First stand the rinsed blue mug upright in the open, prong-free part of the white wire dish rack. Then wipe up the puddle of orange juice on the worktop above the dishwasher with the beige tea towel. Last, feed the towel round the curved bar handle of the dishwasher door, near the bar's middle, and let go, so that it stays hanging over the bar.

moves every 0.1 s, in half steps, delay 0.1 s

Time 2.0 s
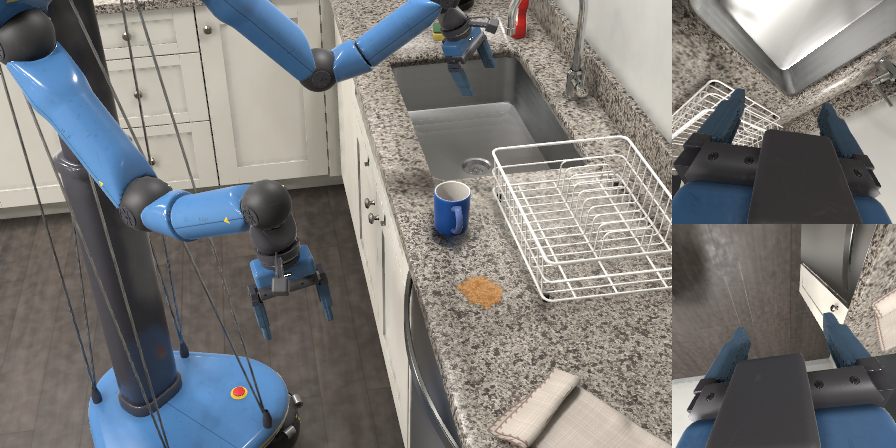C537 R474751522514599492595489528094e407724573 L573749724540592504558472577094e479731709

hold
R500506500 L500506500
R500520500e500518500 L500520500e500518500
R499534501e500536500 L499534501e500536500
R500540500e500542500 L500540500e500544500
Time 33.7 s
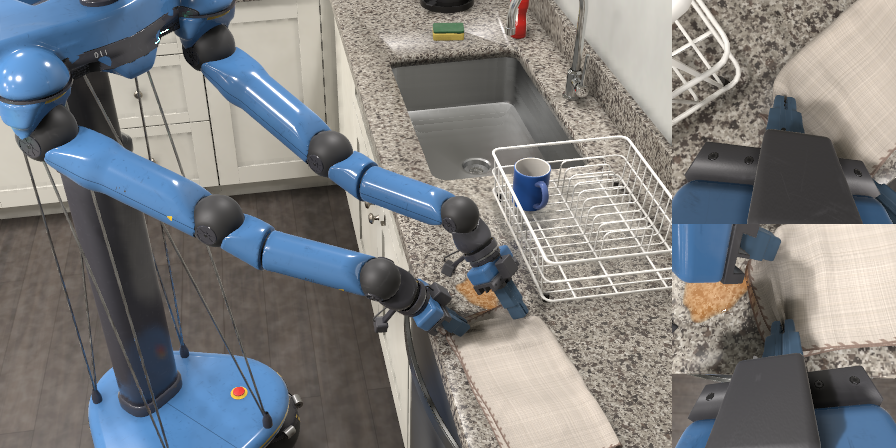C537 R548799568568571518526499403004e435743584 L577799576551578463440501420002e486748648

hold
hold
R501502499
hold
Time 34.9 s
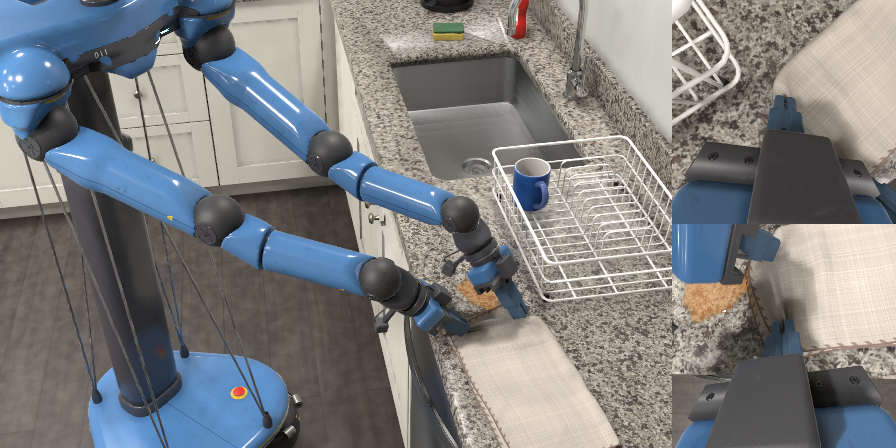C537 R548799568568571518526500403004e435742584 L577800576550578463440501420002e486748648

hold
hold
hold
hold
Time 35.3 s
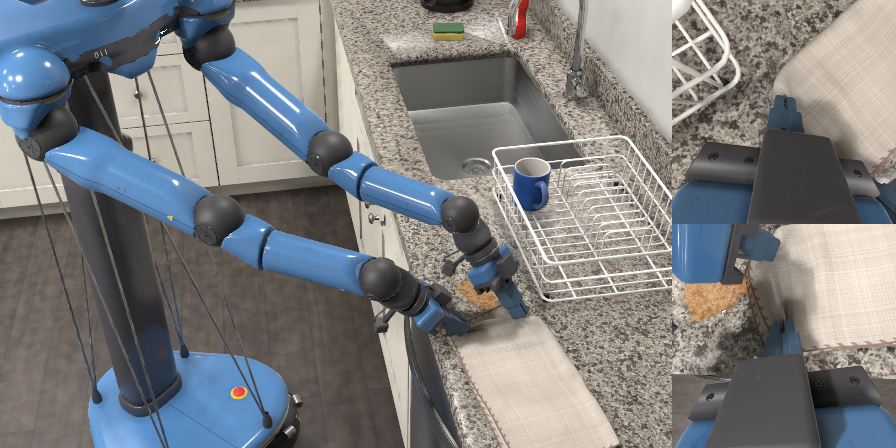C537 R548799568568571518526500403004e435742584 L577800576550578463440501420002e486748648

hold
hold
hold
hold
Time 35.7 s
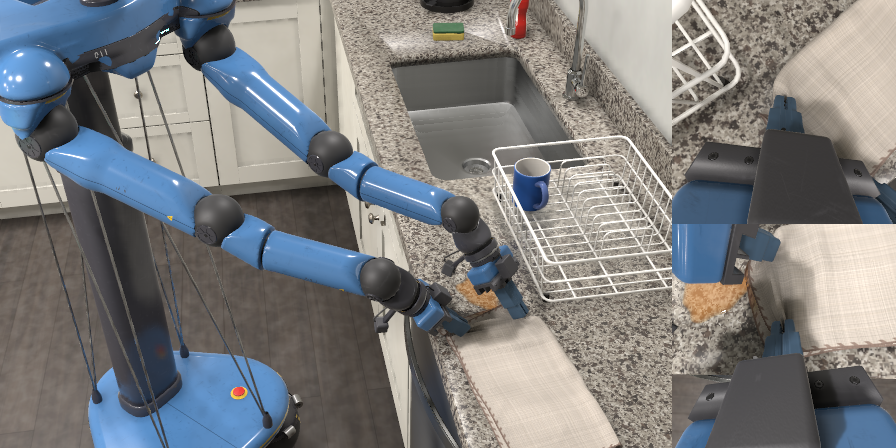C537 R548799568568571518526500403004e435742584 L577800576550578463440501420002e486748648

hold
hold
hold
hold
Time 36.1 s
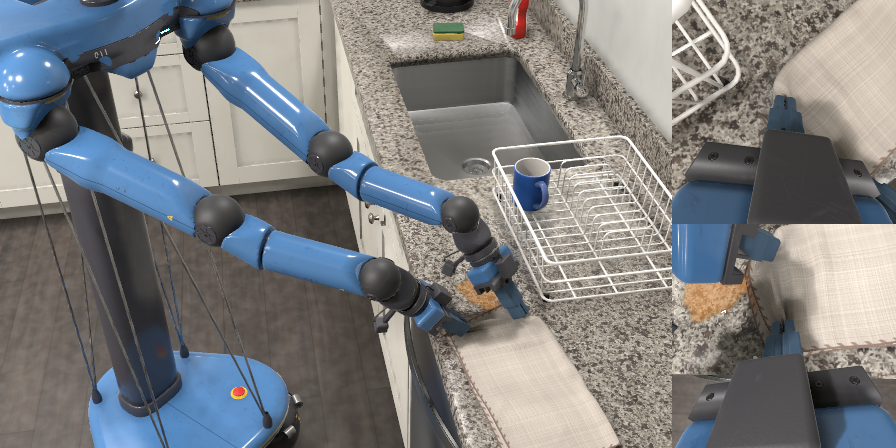C537 R548799568568571518526500403004e435742584 L577800576550578463440501420002e486748648

hold
hold
hold
hold
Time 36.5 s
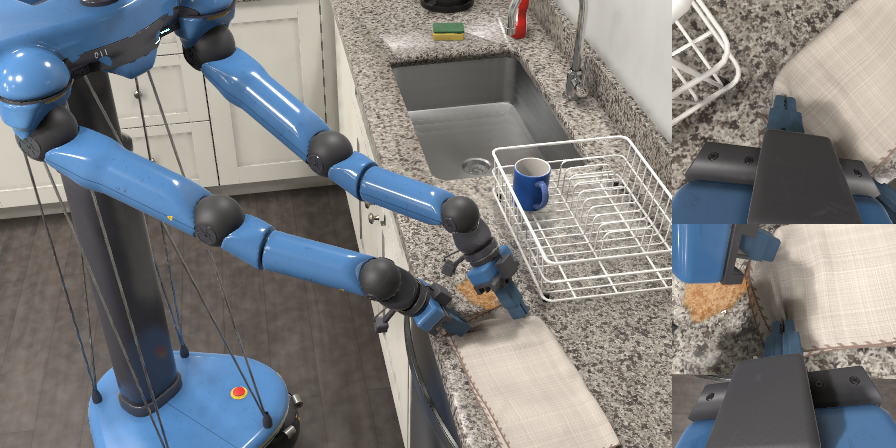C537 R548799568568571518526500403004e435742584 L577800576550578463440501420002e486748648

hold
hold
hold
hold
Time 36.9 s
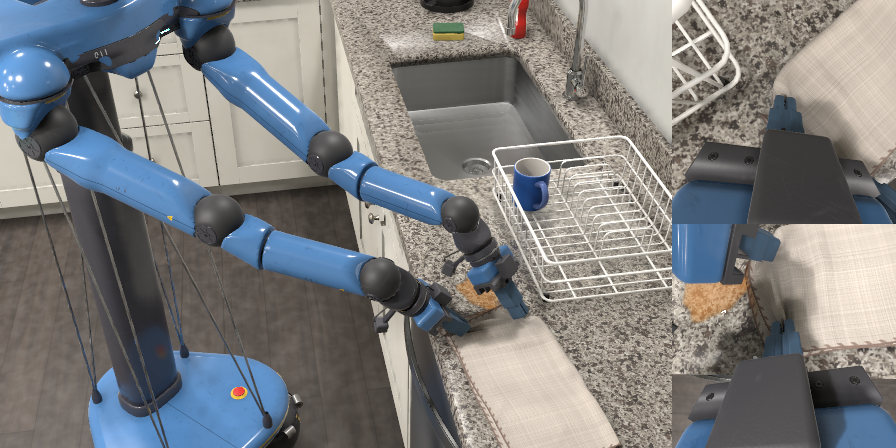C537 R548799568568571518526500403004e435742584 L577800576550578463440501420002e486748648

hold
hold
hold
hold
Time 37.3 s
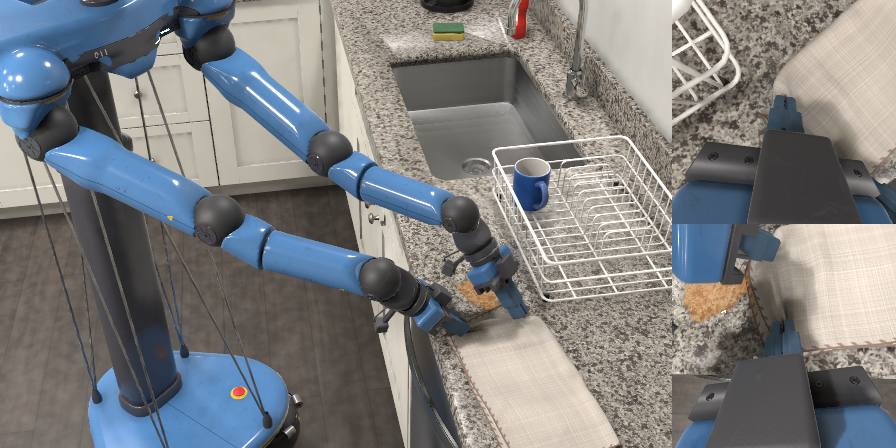C537 R548799568568571518526500403004e435742584 L577800576550578463440501420002e486748648

hold
hold
hold
hold
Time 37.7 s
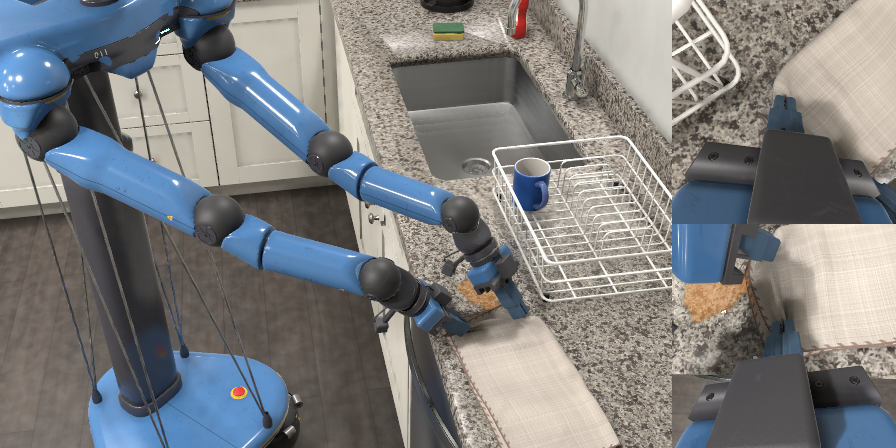C537 R548799568568571518526500403004e435742584 L577800576550578463440501420002e486748648

hold
hold
hold
hold
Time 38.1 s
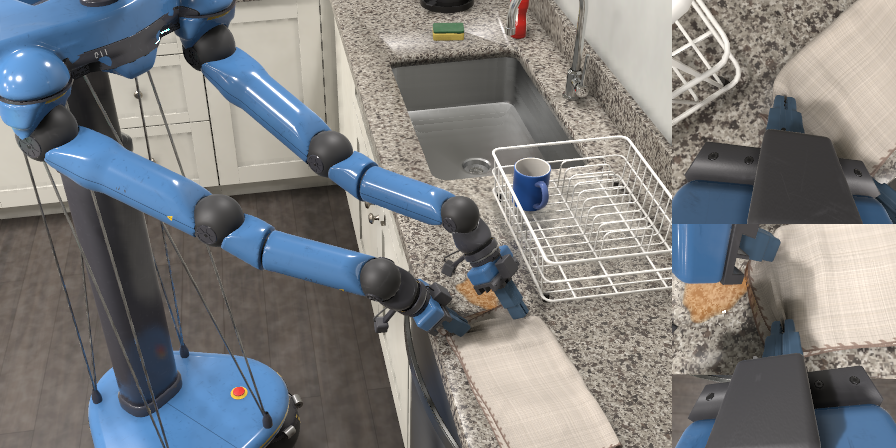C537 R548799568568571518526500403004e435742584 L577800576550578463440501420002e486748648

hold
hold
hold
hold
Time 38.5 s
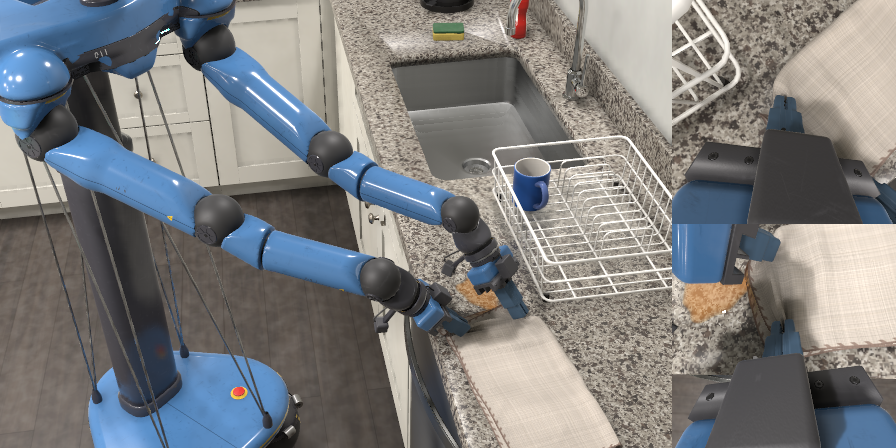C537 R548799568568571518526500403004e435742584 L577800576550578463440501420002e486748648

hold
hold
hold
hold
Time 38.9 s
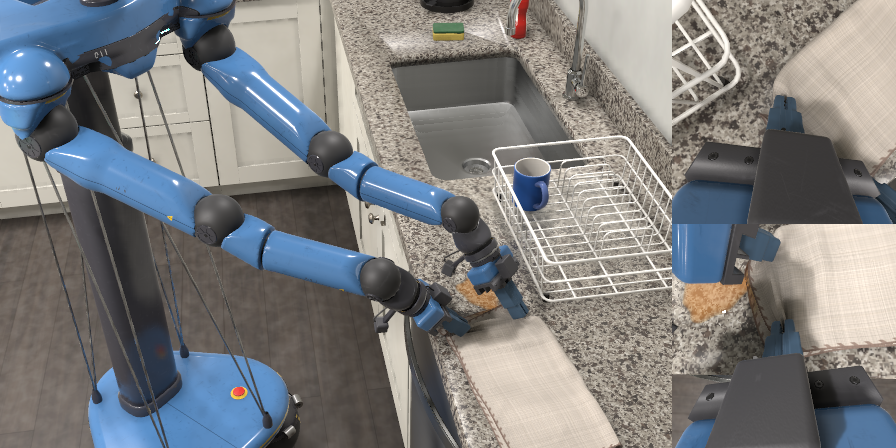C537 R548799568568571518526500403004e435742584 L577800576550578463440501420002e486748648

hold
hold
hold
hold
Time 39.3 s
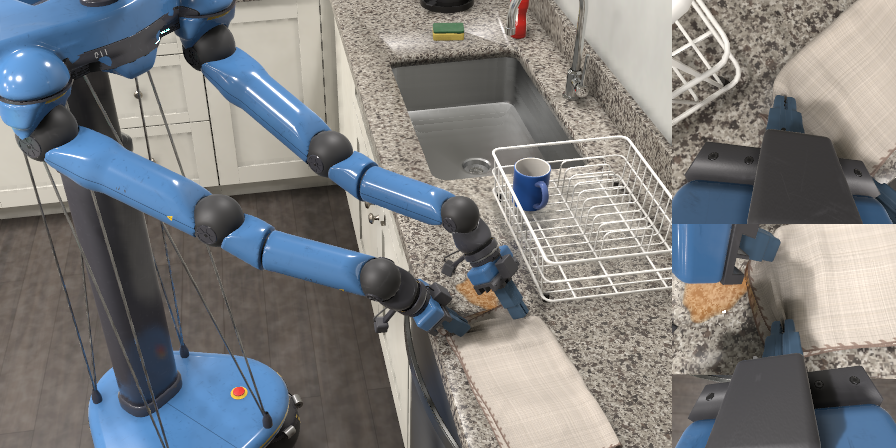C537 R548799568568571518526500403004e435742584 L577800576550578463440501420002e486748648

hold
hold
hold
hold
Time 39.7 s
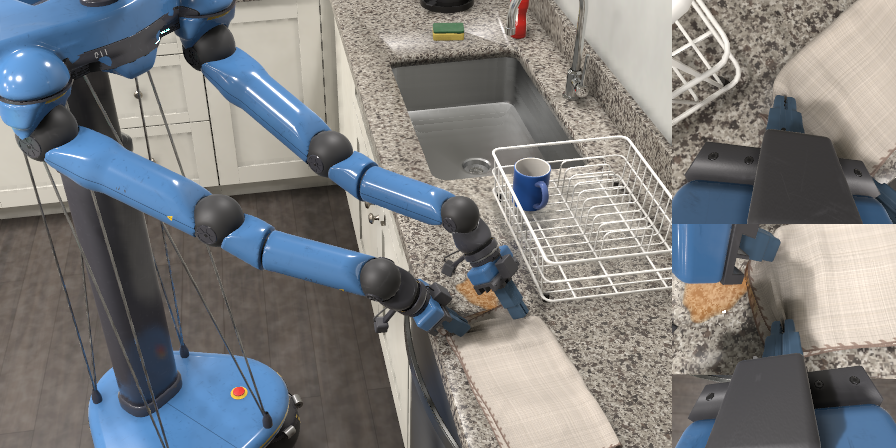C537 R548799568568571518526500403004e435742584 L577800576550578463440501420002e486748648

R496504527501498501500 L496506524506500511500
R492506551501494501500 L491504550512500520500
R493506560501492501500 L491502558510500515500
R493506560499492504500 L493502557506500508500
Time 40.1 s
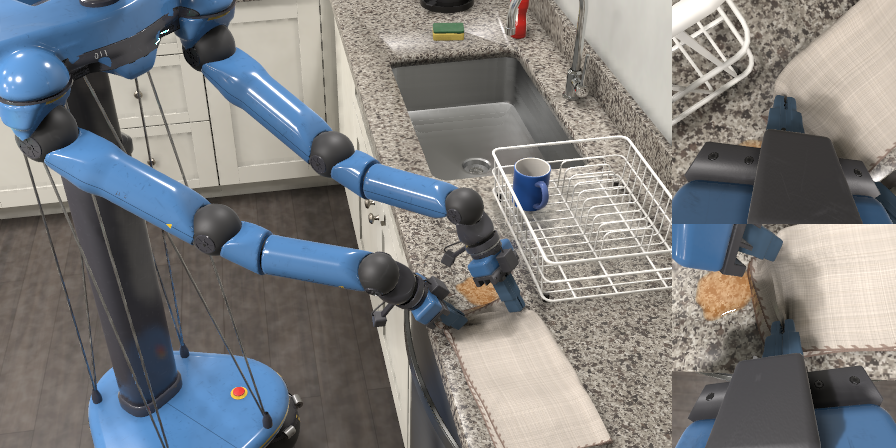C537 R547799576567571521529500404004e432752589 L576800584543584468440500420002e486751651

R493506560499492507500 L493502557503498506500
R493506557499492507500 L493502554
R491504555499492507500 L492502551503500503500
R491504555497494509500 L493502554503498503500
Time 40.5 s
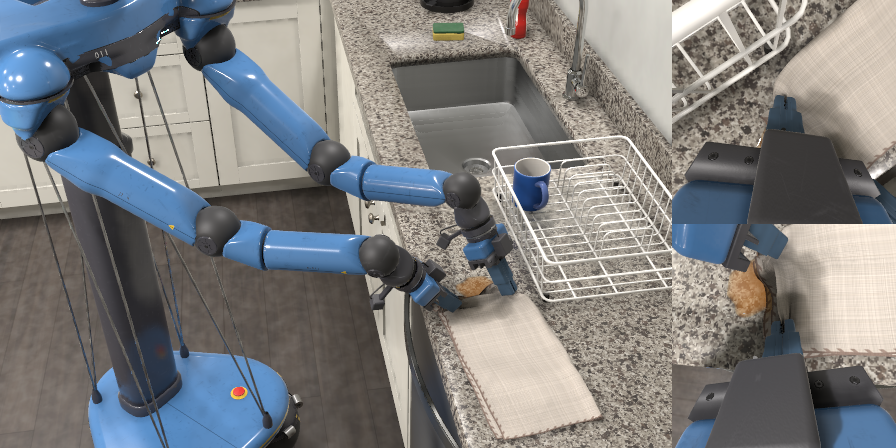C537 R545799588563574523535500406004e431756594 L574800596541586469441499419002e484761658

R491504555497492509500 L493502554
R493504554497492509500 L493502554501498501500
R493504557499492507500 L493502554
R493504557499492507500 L495502554501498501500
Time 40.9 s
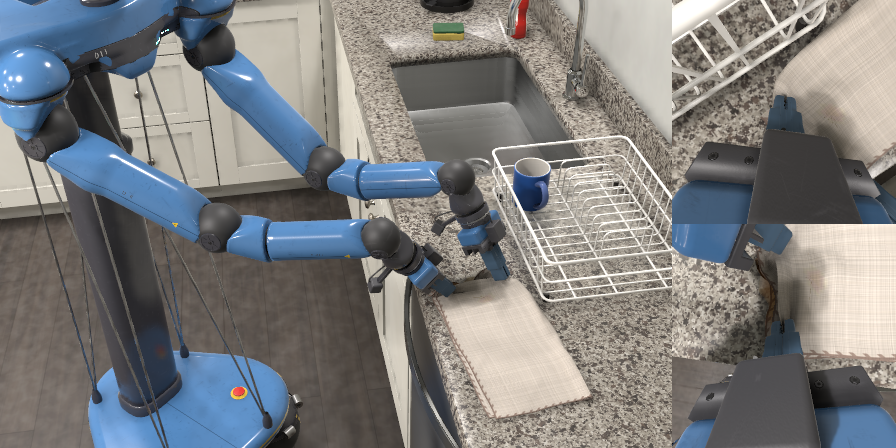C537 R544799600557578525540500408004e431757600 L572800608541586470442500418002e481769664

R491504555497492509500 L494502552501498501500
R493502554497492509500 L493502554503498503500
R494502555497492509500 L493502554
R493502557497492509500 L494500552501498501500
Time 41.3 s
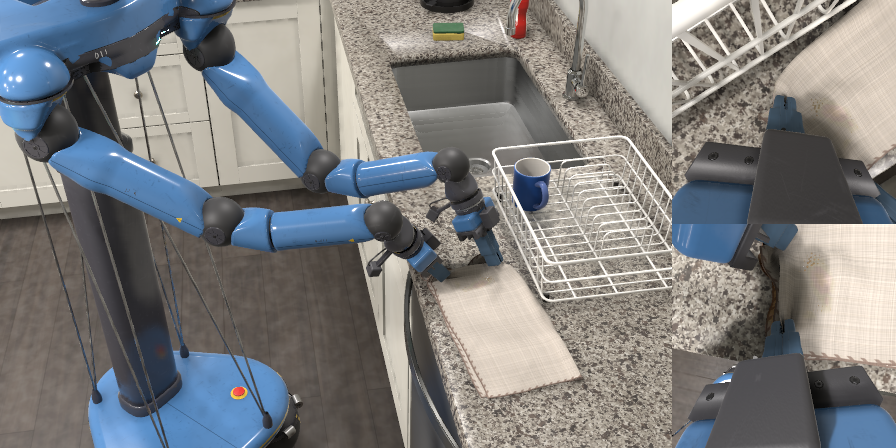C537 R542800611551582526545500411004e433757605 L570800620540587472443500418002e479774670

R491502555496492507500 L494502552500496503500
R493502554496492507500 L494502552500496503500
R493502554497492506500 L492500551501496501500
R491502555497492506500 L493502554
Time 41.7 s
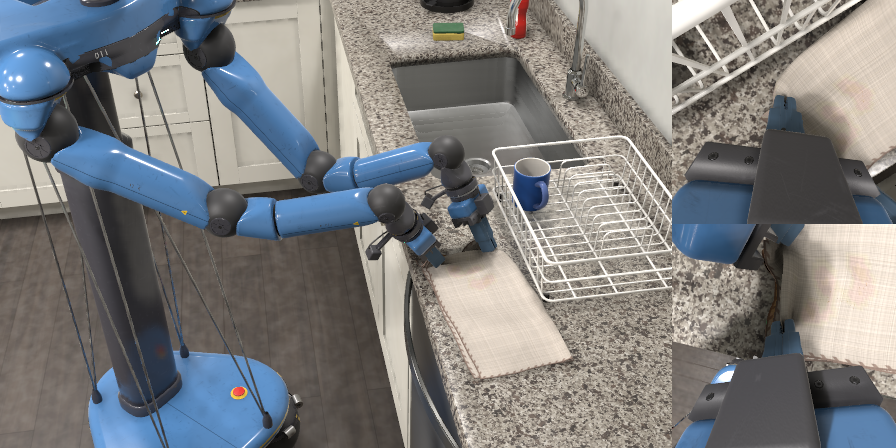C537 R540800623546585527550500414004e434756611 L569800631540588473446499416002e477778676

R493500554496492507500 L494502552501498501500
R493500554497492509500 L494500552503496503500
R493500554497492509500 L494502552503496503500
R494500550497492506500 L492502548501496501500
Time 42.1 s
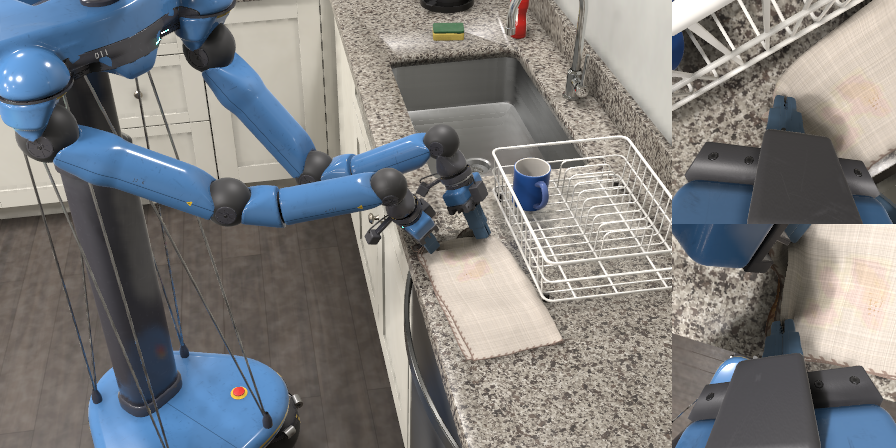C537 R538800635539588527555501417004e435753617 L567800643539588475447500415002e475781681

R495500531497494503500 L495500528
L499500510
R500500500
hold
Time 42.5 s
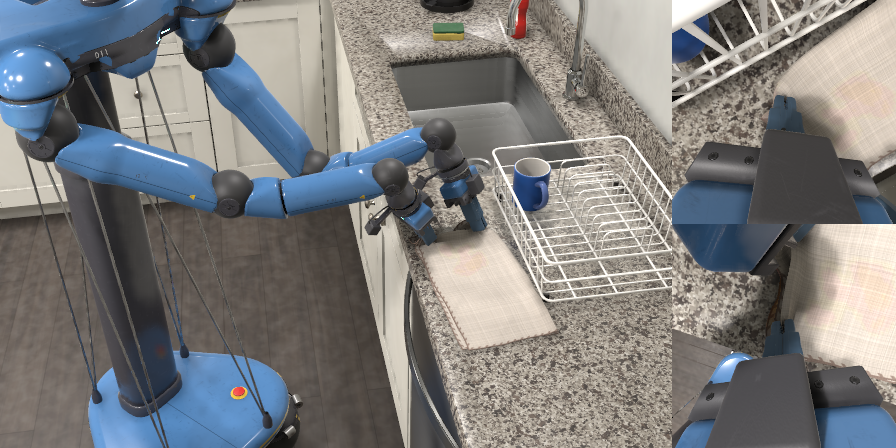C537 R538800639538589527557500418004e436752619 L566800647540589476448500414002e474782683

R501494499 L500496500
R504466490501496499500 L500466497499500499500
R507434479503492497500 L500434494497500497500
R508418472503492497500 L497420492499500496500
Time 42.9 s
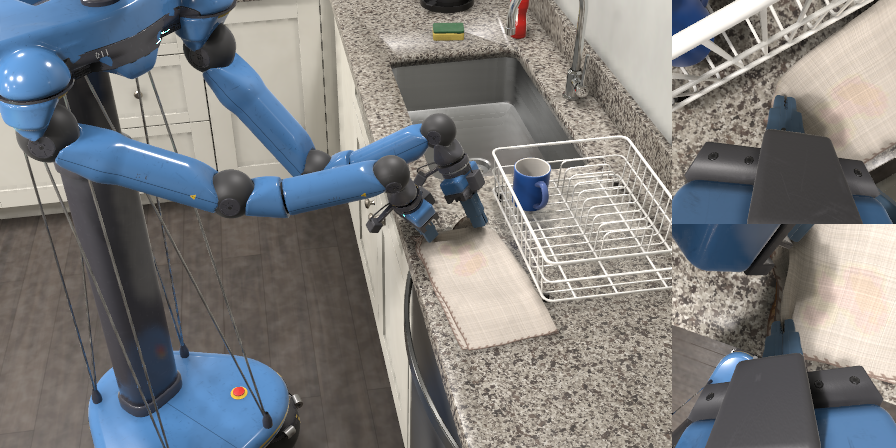C537 R539792637538588529560501420004e437750617 L566792646541588475448499414002e476780682

R505418469504492496500 L494416489497500494500
R508416466506494494500 L493416485494498492500
R509416462506496494500 L494416483493498490500
R510416457504496493500 L493416482494500489500
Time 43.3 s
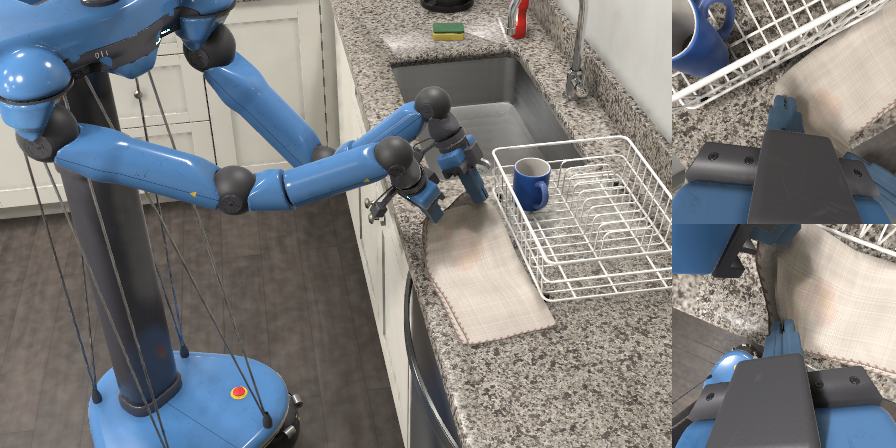C537 R540774629540585534563501423004e440743611 L565774643546584472449499414002e480776679

R510416455504496493500 L490414479493500487500
R512414456506496494500 L488414475491500486500
R512414456506496494500 L488414475491500486500
R509416456506498494500 L487416473491498486500
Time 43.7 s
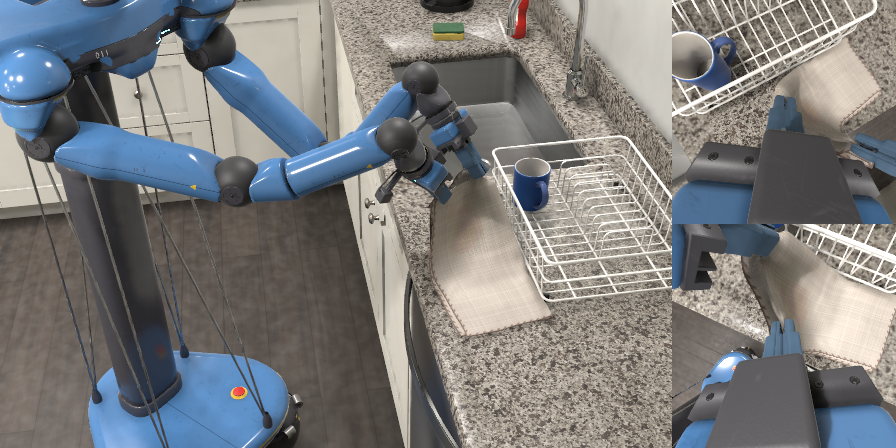C537 R543757620542582538566501424004e442736606 L563757639554578468449500414002e483773676

R509416456506498494500 L484414471491498486500
R506416450504500496500 L478416468491498486500
R500418448503502497500 L472420462491498486500
R492424445500506500500 L462424455493496485500
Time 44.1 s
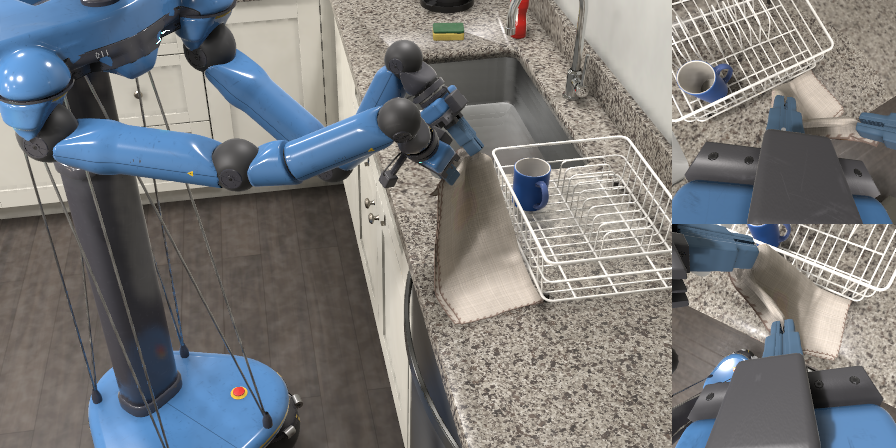C537 R545736608545579541566501425004e444718597 L558736631563568464451499413002e486766668

R486428442499508501500 L455428451493494485500
R482434441497510503500 L451434447491494486500
R478438440496514504500 L447438446493494487500
R475444442494514506500 L445442444494492486500
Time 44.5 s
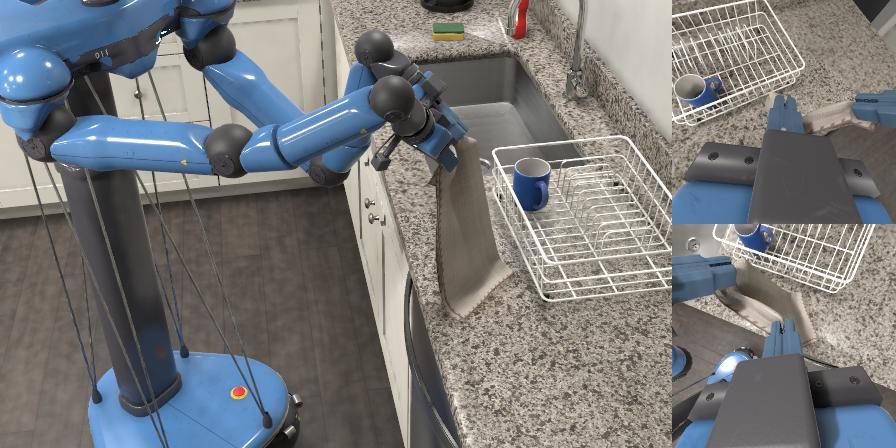C537 R541721595547581535559501419004e444708592 L547721619572559463454499411002e483761656

R475446442494514506500 L445446444494492486500
R471452444497514506500 L445452444494492489500
R466460445499514501500 L445460444496494490500
R464472448501512496500 L442470445497494494500
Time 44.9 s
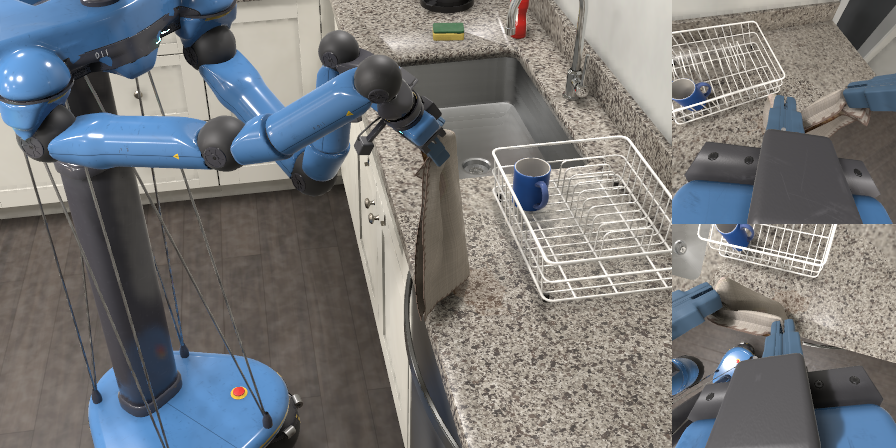C537 R535711582548583528550500414004e442704586 L535710606579550465459500409002e474758643

R458484448504510493500 L444482446499494496500
R455494451507508490500 L447492449500496497500
R452500454507508487500 L447500452500496500500
R451504456507508484500 L447504454500496503500
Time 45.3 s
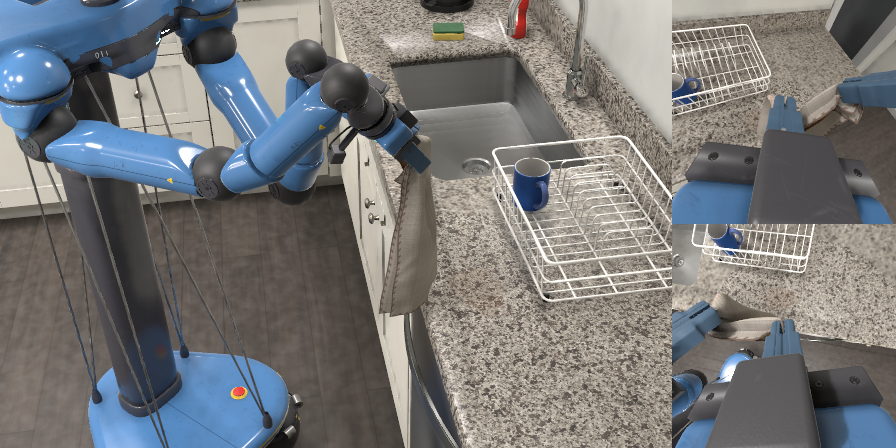C537 R525709571556578528544500410004e438718578 L523708595581549468463500407002e463756633

R451506456508508483500 L445504456500496503500
R451506456508508483500 L445504456501496501500
R453506460507506484500 L450506457501496501500
R473504476 L468504475
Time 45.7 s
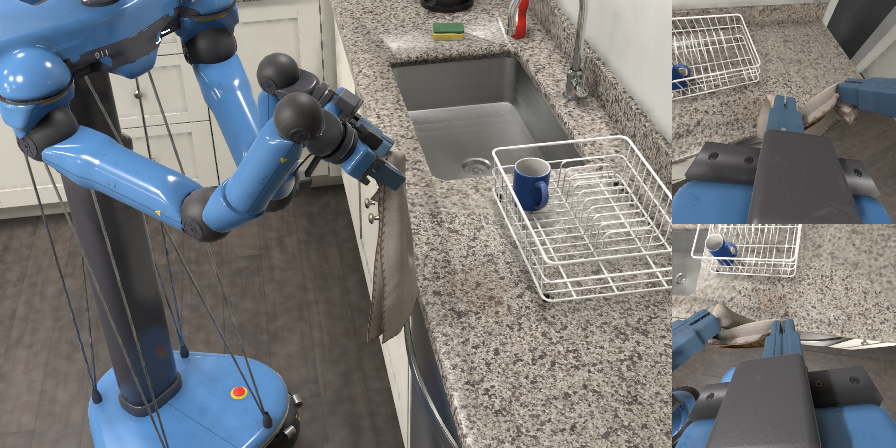C537 R514710561567568528538500408004e432733570 L511709585581550471466500406002e453755627

R493500493501502499500 L490500493
hold
hold
hold
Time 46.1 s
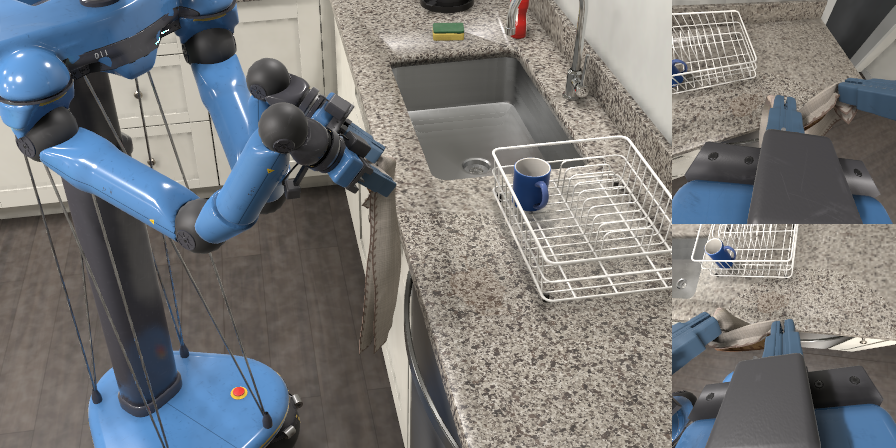C537 R513710560568568528537500407004e431733569 L510710584581551471466500406002e452755626

L497500500
L494500497
hold
hold
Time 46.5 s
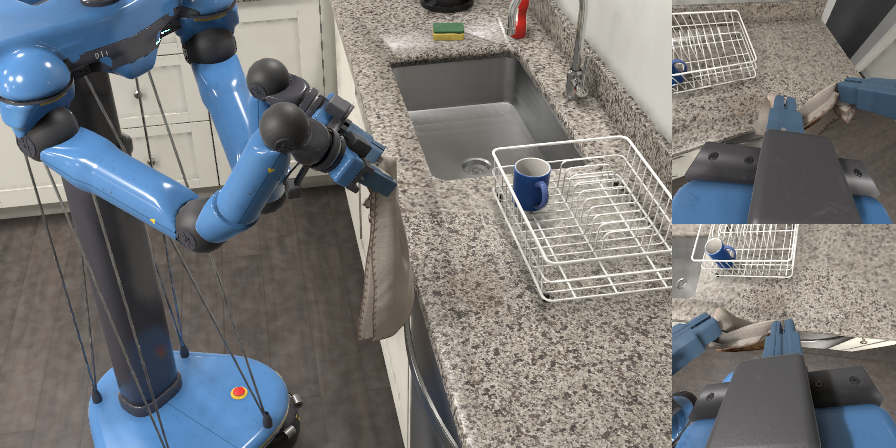C537 R513710560568568528537500407004e431733569 L510710583581551471466500406002e452755626

R500498500
L499500501
hold
hold
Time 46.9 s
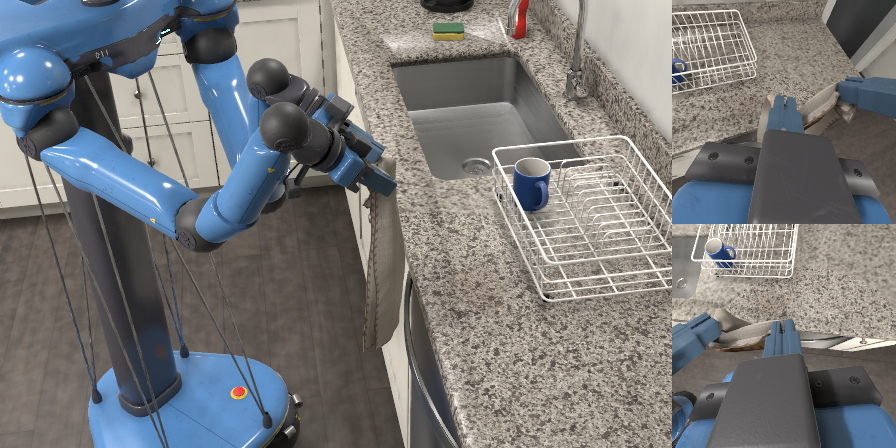C537 R513710560568568528537500407004e431733569 L510710584581551471466500406002e452755626

R499500501
hold
L501498501
hold
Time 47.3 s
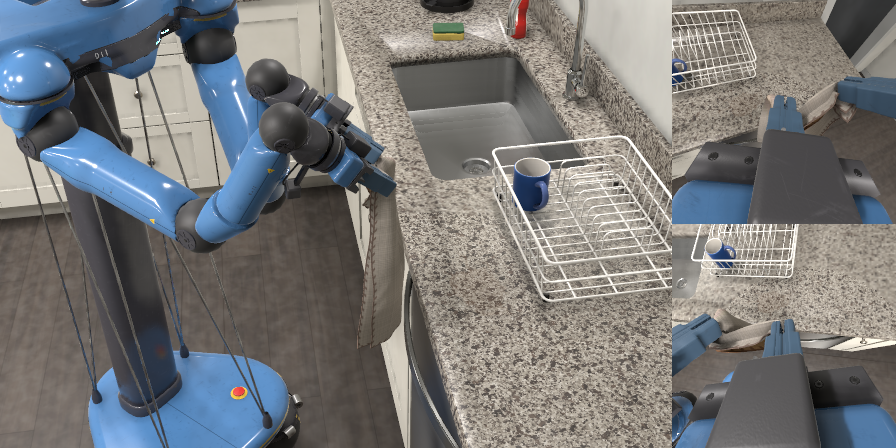C537 R513710560568568528537500407004e431733569 L510710583581551471466500406002e452755626

hold
L499500501
hold
hold
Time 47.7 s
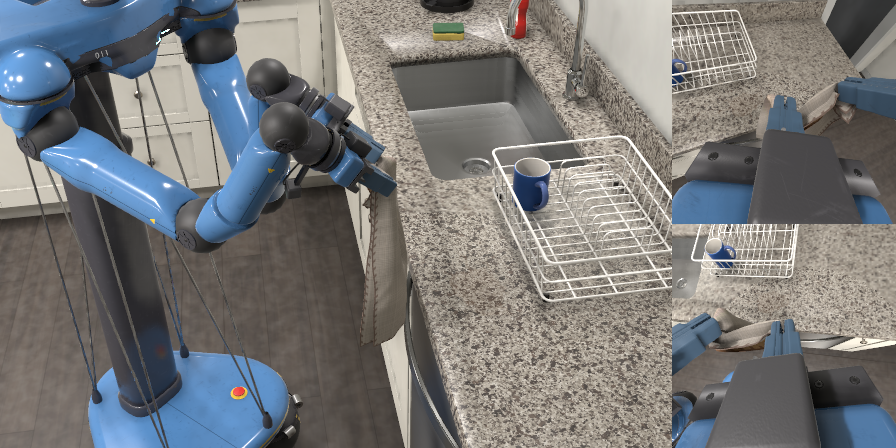C537 R513710560568568528537500407004e431733569 L510710584581551471466500406002e452755626

hold
hold
hold
hold
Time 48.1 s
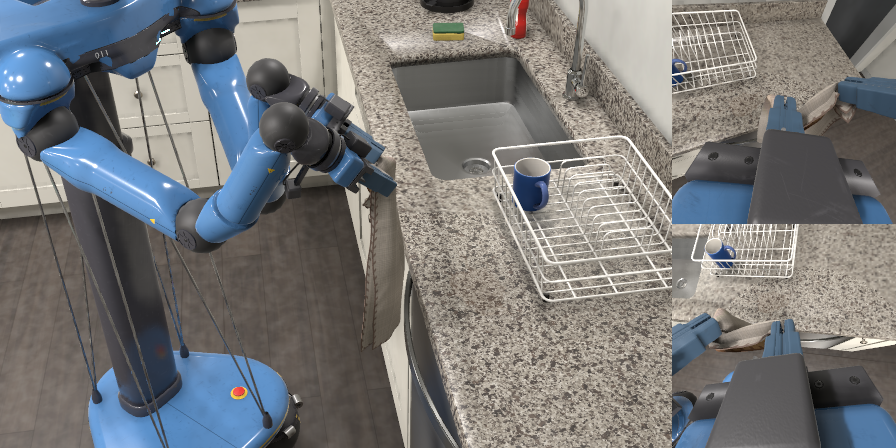C537 R513710560568568528537500407004e431733569 L510710584581551471466500406002e452755626

hold
hold
hold
hold
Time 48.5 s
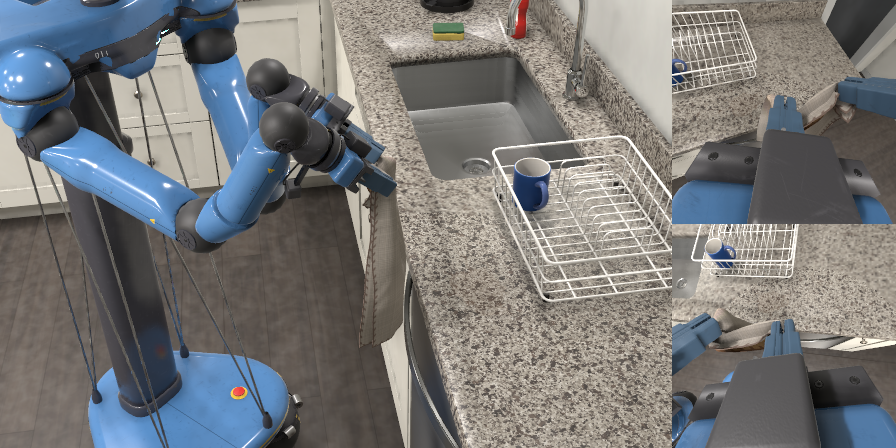C537 R513710560568568528537500407004e431733569 L510710584581551471466500406002e452755626

hold
hold
hold
hold
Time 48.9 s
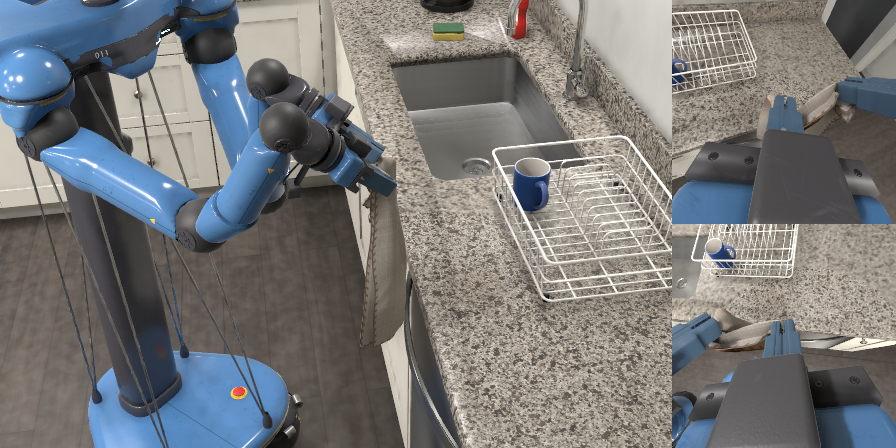C537 R513710560568568528537500407004e431733569 L510710584581551471466500406002e452755626

hold
hold
hold
hold
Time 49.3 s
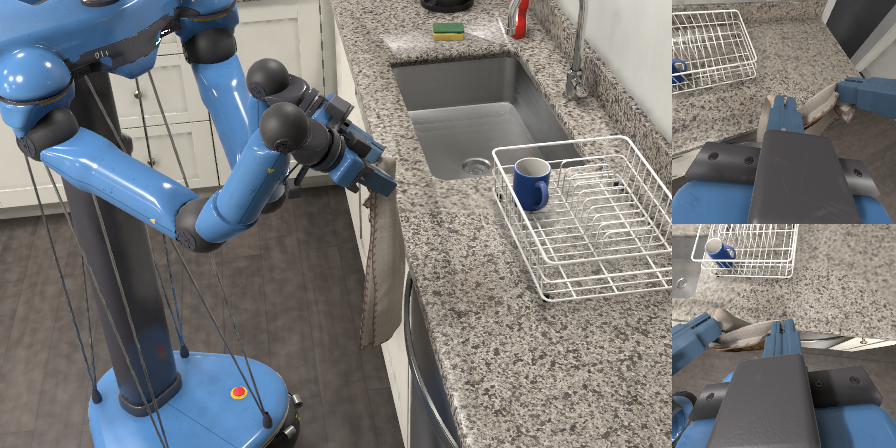C537 R513710560568568528537500407004e431733569 L510710584581551471466500406002e452755626

R500532500499500504500 L497532500501500504500
R500564500496500510500 L497566500503500508500
R501578501496500513500 L499576501504500510500
R504574501496500513500 L501574501503500511500
